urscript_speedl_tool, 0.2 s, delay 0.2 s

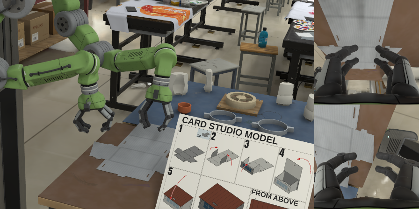R -163 819 1680, 16 99 -1, -99 16 4, 40, tips 18 -28 130, 18 28 131, -18 28 131, -18 -28 130. L 44 801 1714, -9 97 -25, 94 0 -33, 40, tips 18 28 147, 18 -28 147, -18 -28 147, -18 28 147. Base. Camera 897, 3 39 92, 100 -7 0

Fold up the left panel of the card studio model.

speedl(in_tool([-0.001, 0.012, 0.088, 0.00, 0.00, 0.00]), a=5) # right
rq_move(174) # right
set_thumb([0.000, 0.000, 0.000]) # right
set_index([0.000, 0.000, 0.000]) # right
set_middle([0.000, 0.000, 0.000]) # right
set_ring([0.000, 0.000, 0.000]) # right
speedl(in_tool([0.022, -0.002, 0.087, 0.00, 0.00, 0.00]), a=5) # left
rq_move(174) # left
set_thumb([0.000, 0.000, 0.000]) # left
set_index([0.000, 0.000, 0.000]) # left
set_middle([0.000, 0.000, 0.000]) # left
set_ring([0.000, 0.000, 0.000]) # left
set_base([0.000, 0.000, 0.00])
